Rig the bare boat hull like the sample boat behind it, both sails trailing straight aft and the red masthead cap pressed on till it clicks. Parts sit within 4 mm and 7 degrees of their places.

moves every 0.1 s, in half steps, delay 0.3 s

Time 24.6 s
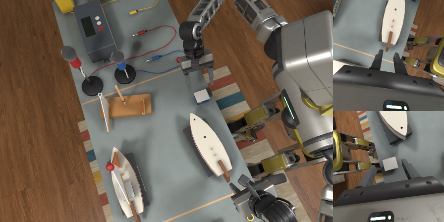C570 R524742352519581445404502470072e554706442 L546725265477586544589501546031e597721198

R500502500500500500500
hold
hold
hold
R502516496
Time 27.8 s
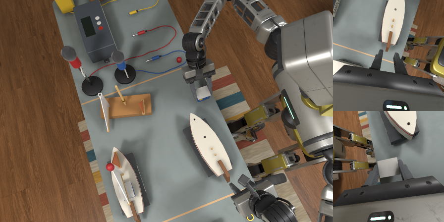C570 R526746348517582445404500471051e552706441 L546725265477586544589501546031e597721198

R502454460500536500500 L500500500
R500462453500536500500
R502466448498536501500
R503472447498536501500
R502476445499536498500
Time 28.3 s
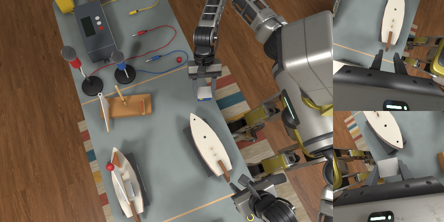C570 R526732340499582443400500501051e548701438 L546725265477586544589501546031e597722198

R503482442499536498500
R503486442500536500500
R504490444498536501500e456450429
R505492441497538499500
R505494441499538498500
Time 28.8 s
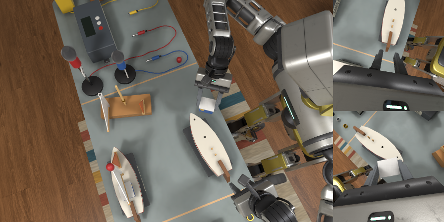C570 R527726325480582446406500534051e534692424 L546725265477587544589501546031e597722198

R503498442500536500500
R504500444500536500500
R506504443500536500500
R507510445498536501500
R505512446498536501500
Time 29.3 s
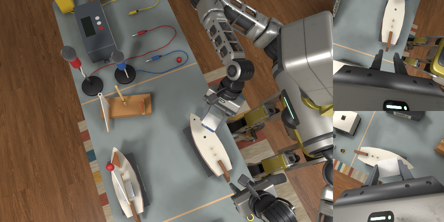C570 R528724309463582456423499563051e524678399 L546725265477587544589501546031e597722198

R505520453499536498500
R504528460499532498500e506488415
R503530473498520501500
R503528485498510501500
R501520495
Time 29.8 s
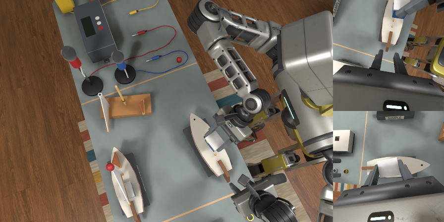C570 R530728295451582471448500586051e524672372 L546725265477587544589501546031e597722198

hold
hold
R500500500
hold
hold
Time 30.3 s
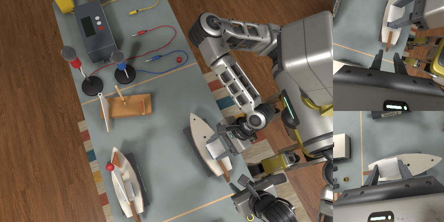C570 R530733292448581474455500589051e524673368 L546725265477586544589501546031e597722198

R500502500
R500506500
R500508500
R500506500
R500506500
R500508500
R500508500
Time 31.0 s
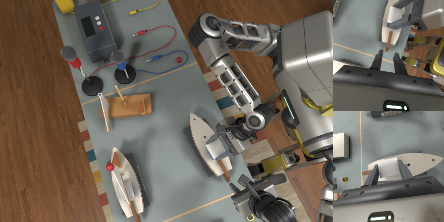C570 R530735292448581474455500589051e523674367 L546725265477586544589501546031e597722198

R500508500
R500508500
R500510500
hold
R500502500
